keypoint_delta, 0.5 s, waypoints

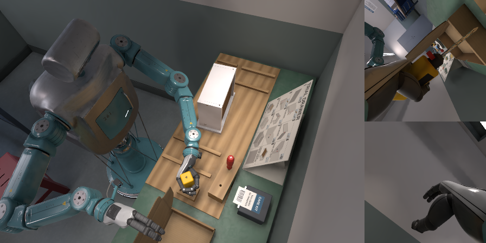R -151 711 93, 77 50 -39, 45 -87 -23, 66, tips 15 6 124, 21 87 125, 4 87 125. L -47 930 254, 51 1 -86, 86 3 51, 0, tips 21 -55 101, 20 -54 116, 5 -41 98. Base. Camera 1172, -9 85 52, 99 11 0

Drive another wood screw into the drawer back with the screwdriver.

R500500500498503502502495500t500500500i500500500m500500500 L501511502497505499497504499t504475476i500516491m501511484 B500500500
